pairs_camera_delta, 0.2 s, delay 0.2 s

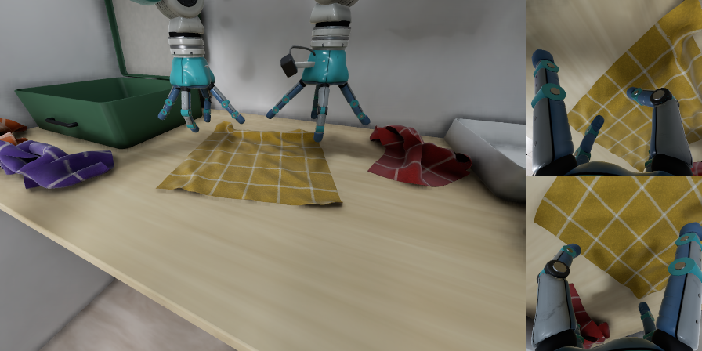R 109 -108 389, 0 83 56, 17 -55 81, 116, tips 0 -65 124, 96 0 109, 0 65 124, -93 0 111. L -141 -121 427, 0 83 57, 15 -56 82, 49, tips 0 32 123, 93 0 111, 0 -30 122, -94 0 111. Base. Head 6 34. Camera 1014, 0 -83 -56

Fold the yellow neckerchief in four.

R: position x=+1 y=+6 z=+4 grip=-26 thumb thumb_x=+0 thumb_y=+11 thumb_z=+0 index index_x=+0 index_y=+0 index_z=+0 middle middle_x=+0 middle_y=-17 middle_z=+0 ring ring_x=-3 ring_y=+0 ring_z=-3 | L: position x=-1 y=+4 z=+5 grip=+1 thumb thumb_x=+0 thumb_y=+0 thumb_z=+0 index index_x=+3 index_y=+0 index_z=-3 middle middle_x=+0 middle_y=-1 middle_z=+0 ring ring_x=-2 ring_y=+0 ring_z=-2
